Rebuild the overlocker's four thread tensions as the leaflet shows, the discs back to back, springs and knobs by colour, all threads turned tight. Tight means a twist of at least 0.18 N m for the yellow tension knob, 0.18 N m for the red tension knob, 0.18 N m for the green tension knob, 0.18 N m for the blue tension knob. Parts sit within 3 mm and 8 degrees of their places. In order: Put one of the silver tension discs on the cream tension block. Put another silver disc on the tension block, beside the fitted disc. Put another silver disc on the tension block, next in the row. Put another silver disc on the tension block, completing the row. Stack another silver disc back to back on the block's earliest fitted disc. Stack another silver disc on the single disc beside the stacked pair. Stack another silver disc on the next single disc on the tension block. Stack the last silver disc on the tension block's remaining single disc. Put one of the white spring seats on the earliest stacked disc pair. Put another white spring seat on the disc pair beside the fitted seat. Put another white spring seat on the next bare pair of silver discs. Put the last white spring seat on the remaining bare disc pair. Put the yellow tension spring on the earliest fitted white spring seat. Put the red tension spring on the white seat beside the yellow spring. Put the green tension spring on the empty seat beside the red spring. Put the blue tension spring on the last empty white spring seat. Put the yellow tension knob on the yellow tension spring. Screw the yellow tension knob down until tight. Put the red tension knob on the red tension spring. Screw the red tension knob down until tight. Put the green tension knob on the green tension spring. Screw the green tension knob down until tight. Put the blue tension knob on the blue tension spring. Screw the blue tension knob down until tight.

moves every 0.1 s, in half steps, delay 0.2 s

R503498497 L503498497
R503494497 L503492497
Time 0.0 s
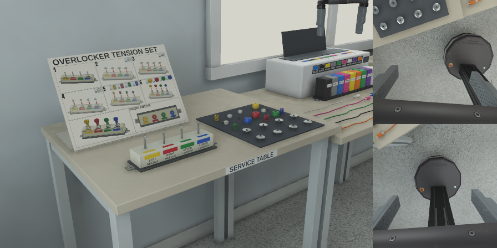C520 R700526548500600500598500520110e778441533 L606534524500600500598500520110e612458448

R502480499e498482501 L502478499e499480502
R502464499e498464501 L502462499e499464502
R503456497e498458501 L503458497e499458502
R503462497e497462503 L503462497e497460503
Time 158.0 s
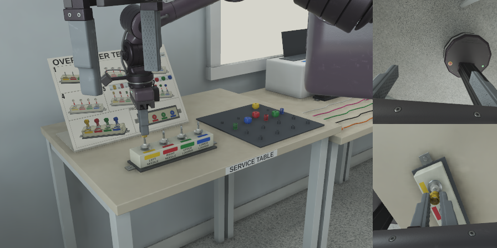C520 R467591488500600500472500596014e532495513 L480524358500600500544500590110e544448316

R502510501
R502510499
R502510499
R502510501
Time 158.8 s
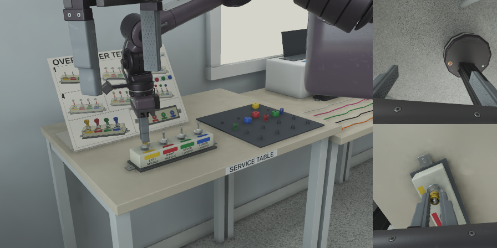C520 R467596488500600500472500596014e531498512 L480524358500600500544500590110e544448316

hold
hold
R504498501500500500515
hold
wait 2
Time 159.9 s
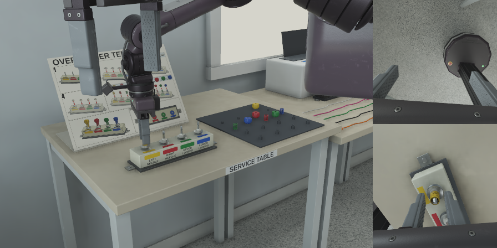C520 R467597488500600500472500596029e531499512 L480524358500600500544500590110e544448316

R532462522
R559474543e542476556
R578488560e559482570
R587496566e570490573
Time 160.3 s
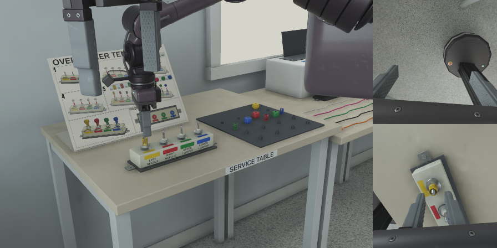C520 R469591490500600500472500596029e534495516 L480524358500600500544500590110e544448316

R587498566e571492564
R587500566e578492560
R586500564e581498553
R587500566e585500548
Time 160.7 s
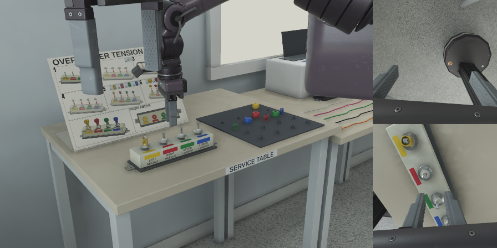C520 R487589504500600500472500596029e549492532 L480524358500600500544500590110e544448317

R587502566e587500541
R587506566e587500532
R587510566e592502527
R587512566e592508521
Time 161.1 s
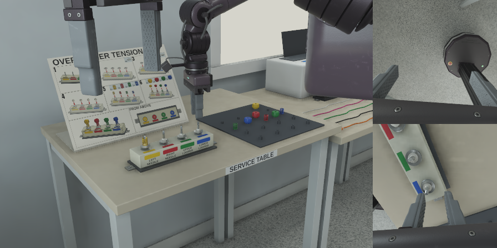C520 R506590518500600500472500596029e569491543 L480524358500600500544500590110e544448316

R587514566e592512514
R584518565e590512508
R584520565e586514501
R584518565
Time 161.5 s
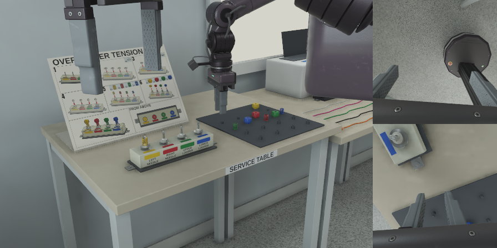C520 R525592533500600500472500596029e591493548 L480524358500600500544500590110e544448317

R583518563
R584518565
R586518564
R583518563
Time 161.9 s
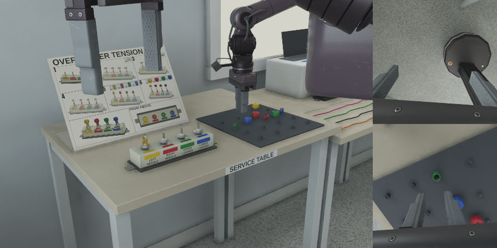C520 R543597548500600500472500596029e610497547 L480524358500600500544500590110e543448317

R572520554
R556522542
R535520527
R519518513
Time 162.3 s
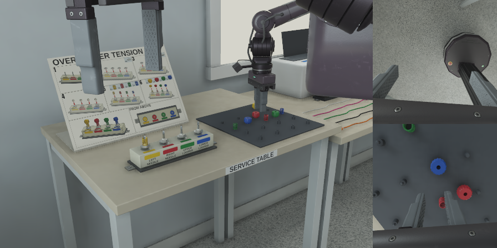C520 R561601562500600500472500596029e625501543 L480524358500600500544500590110e543448317

R507510504
R504502499
R501498498
hold
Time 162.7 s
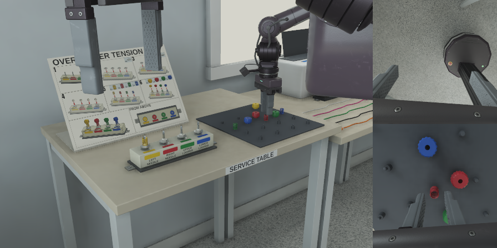C520 R566605566500600500472500596029e626501542 L480524358500600500544500590110e543448317

hold
hold
R499498496
R496498495
hold
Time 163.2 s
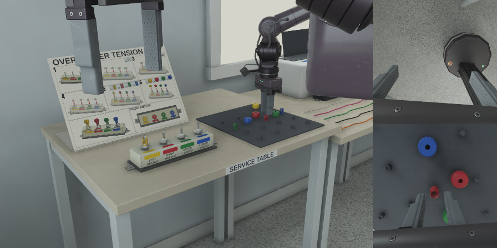C520 R566605566500600500472500596029e626501542 L480524358500600500544500590110e543448317

hold
hold
R501510498
R502522499
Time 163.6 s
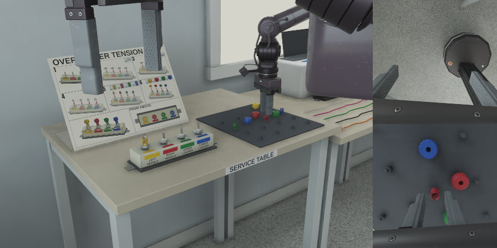C520 R565605565500600500472500596029e626501542 L480524358500600500544500590110e543448317

R502520499
R501510498
R501504498
hold
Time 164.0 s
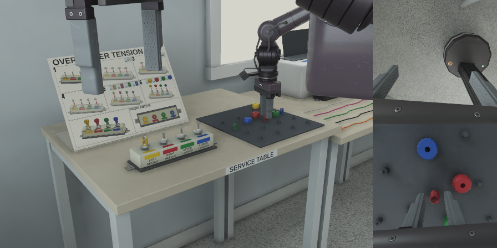C520 R565609566500600500472500596029e624501543 L480524358500600500544500590110e543448317

hold
hold
hold
R501498498500500500471
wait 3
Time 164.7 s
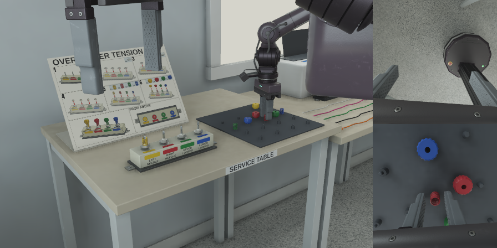C520 R565610565500600500472500596029e624501543 L480524358500600500544500590110e543448317

hold
hold
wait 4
R502494499
R501478498
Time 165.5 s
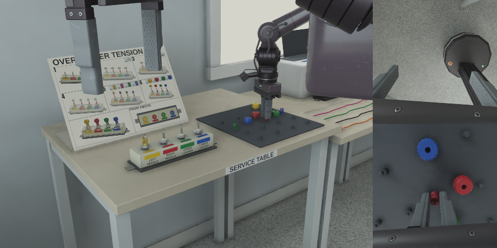C520 R565610565500600500472500596014e624501543 L480524358500600500544500590110e543448317

R496460493
R475452478
R453452462
R434462447
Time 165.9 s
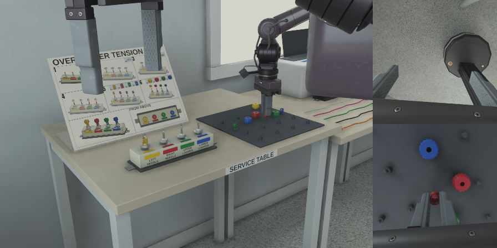C520 R565605565500600500472500596014e626501542 L480524358500600500544500590110e543448317

R423472437
R419478432
R419478432
R422478434
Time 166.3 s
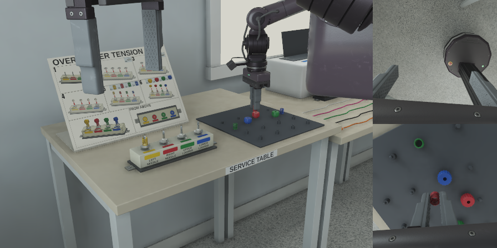C520 R551597554500600500472500596014e618499545 L480524358500600500544500590110e543448317

R422478434
R421478432
R420480434
R420480434
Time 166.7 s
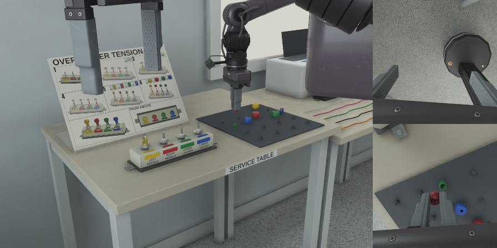C520 R533592540501600500472500596014e601497548 L480524358500600500544500590110e543448317

R420482434e404486485
R420486434501500502500e401472475
R420488434e400474467
R420490434
